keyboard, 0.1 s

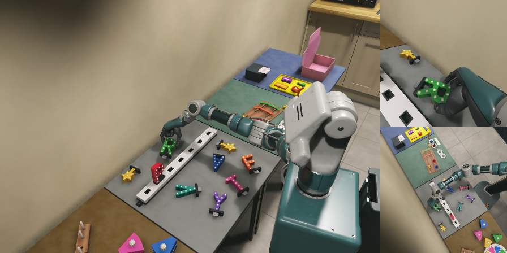R -132 979 1052, -15 95 -26, -95 -6 32, 33, tips 15 12 124, 15 77 126, 6 45 63, -10 42 56, -22 41 51. Base. Camera 1045, -2 64 77, 100 4 0

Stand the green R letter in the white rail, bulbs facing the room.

> d2 r11 s3 i3 q3 x15
